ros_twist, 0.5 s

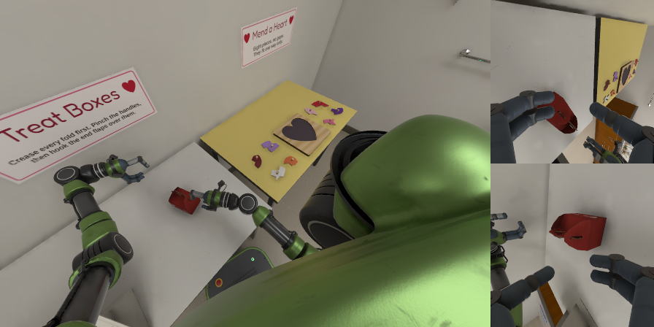R 428 5 943, 53 58 -62, -41 -46 -79, 46, tips 0 -32 129, 12 31 131, -12 31 131. L 674 154 972, 2 -67 -74, 2 -74 67, 45, tips 0 32 130, 12 -31 131, -12 -31 131. Base. Camera 95 -36 1617, 49 -29 -82, -51 -86 0

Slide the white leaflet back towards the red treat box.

right_twist: {linear: {x: 0.000, y: -0.001, z: 0.090}, angular: {x: 0.00, y: 0.00, z: 0.00}}
right_gripper: {position: 0.046}
right_thumb: {thumb_x: 0.000, thumb_y: 0.000, thumb_z: 0.000}
right_index: {index_x: 0.000, index_y: 0.000, index_z: 0.000}
right_middle: {middle_x: 0.000, middle_y: 0.000, middle_z: 0.000}
left_twist: {linear: {x: 0.000, y: 0.000, z: 0.090}, angular: {x: 0.00, y: 0.00, z: 0.00}}
left_gripper: {position: 0.046}
left_thumb: {thumb_x: 0.000, thumb_y: 0.000, thumb_z: 0.000}
left_index: {index_x: 0.000, index_y: 0.000, index_z: 0.000}
left_middle: {middle_x: 0.000, middle_y: 0.000, middle_z: 0.000}
cmd_vel: {linear: {x: 0.000, y: 0.000}, angular: {z: 0.000}}
